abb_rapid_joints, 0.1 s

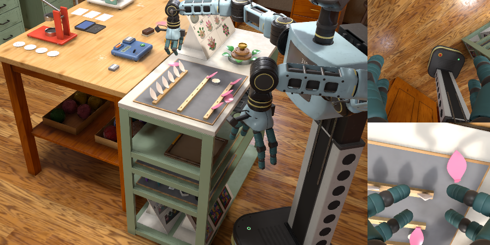R joints 87 82 -94 59 -86 86 -84, 398 -644 966, -3 3 -100, -50 -87 -1, 40, tips 19 -28 112, 19 28 112, -19 28 113, -19 -28 112. L joints -15 128 26 99 -53 91 -53, 431 348 1190, 0 0 -100, 24 -97 0, 112, tips 19 66 131, 19 -66 131, -19 -66 131, -19 66 131. Torso joints 737. Base. Camera 855 1163 1918, -22 -78 -59, -97 25 3
T_ROB_R: MoveAbsJ [86.6,81.8,-93.9,58.7,-86.0,85.8,-83.5], vmax, fine, tool0;
T_ROB_R: g_MoveTo 39.5;
T_ROB_R: Set_thumb [18.6,-28.1,112.3];
T_ROB_R: Set_index [18.6,27.6,111.9];
T_ROB_R: Set_middle [-18.6,28.3,112.6];
T_ROB_R: Set_ring [-18.6,-28.1,112.5];
T_ROB_L: MoveAbsJ [-14.5,127.5,25.7,99.1,-53.0,90.5,-53.2], vmax, fine, tool0;
T_ROB_L: g_MoveTo 111.7;
T_ROB_L: Set_thumb [18.6,66.1,131.0];
T_ROB_L: Set_index [18.6,-66.1,131.0];
T_ROB_L: Set_middle [-18.6,-66.1,131.0];
T_ROB_L: Set_ring [-18.6,66.1,131.0];
Set_torso [737.4];
Set_base [0.0,0.0,0.0];

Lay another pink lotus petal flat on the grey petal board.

T_ROB_R: MoveAbsJ [85.3,79.3,-93.9,54.5,-86.0,82.8,-93.1], vmax, fine, tool0;
T_ROB_R: Set_thumb [18.6,-28.1,112.4];
T_ROB_R: Set_index [18.6,27.7,112.0];
T_ROB_R: Set_middle [-18.6,28.3,112.7];
T_ROB_R: Set_ring [-18.6,-28.1,112.6];
Set_base [-0.2,-0.1,0.0];
